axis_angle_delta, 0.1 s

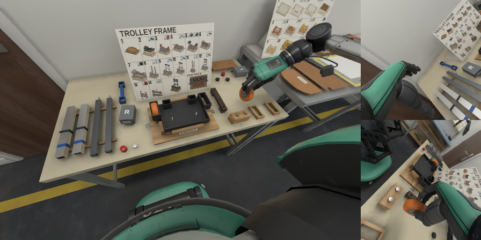R 426 -441 901, 17 0 -99, 1 100 0, 18, tips 15 31 124, 23 64 125, 6 64 125, -10 43 56, -22 42 51. L 467 329 1062, 23 -11 -97, -87 41 -26, 96, tips 15 12 123, 21 -106 124, 4 -106 125, -13 -107 122, -28 -104 102. Base. Head -17 47. Camera 146 -24 1242, 51 -20 -83, -29 -95 5

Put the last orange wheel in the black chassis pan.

right position: 1.7 5.2 0.9; rotation: 0.09 1.00 -0.01 2.6; gripper: 0.3; thumb: 0.3 2.5 -0.9; index: -0.2 -1.3 -0.4; middle: 0.0 -1.2 -0.5; ring: 0.0 0.0 0.0; little: 0.1 0.0 0.0
left position: 0.0 0.0 0.0
